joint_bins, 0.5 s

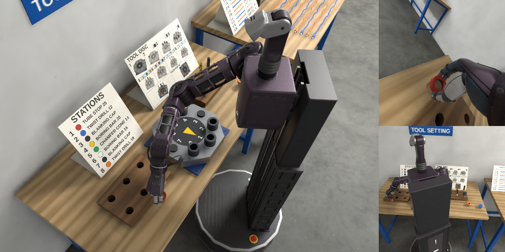R joints 61 -7 -88 74 62 -51 -2, 395 257 895, 0 0 -100, 11 99 0, 34, tips 13 14 105, 20 61 105, 5 61 105, -8 33 50, -18 33 45. Torso joints 735. Base. Camera 259 763 1997, 3 -61 -79, -100 -6 1

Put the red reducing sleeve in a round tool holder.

146 174 138 186 154 112 118 61 128 129 128 128 128 128 128 127 128 128 129 127 128 129 127 129 128 128 128
